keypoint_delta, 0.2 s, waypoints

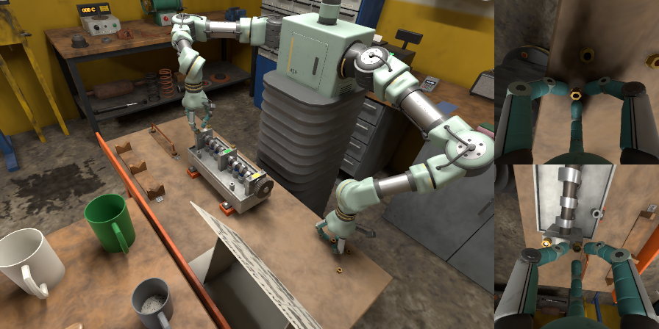R -167 584 904, 0 100 0, -94 0 -33, 27, tips 0 -22 147, 18 11 147, -19 10 147. L 328 782 522, 1 100 1, -2 1 -100, 27, tips 0 22 132, 18 -11 132, -18 -11 132. Base. Camera 780, 3 65 76, 100 -5 0

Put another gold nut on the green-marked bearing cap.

R500500500505500501496500498t500500500i501500500m499501500 L501502500499501496499501505t500499500i500500500m500500500 B500500500
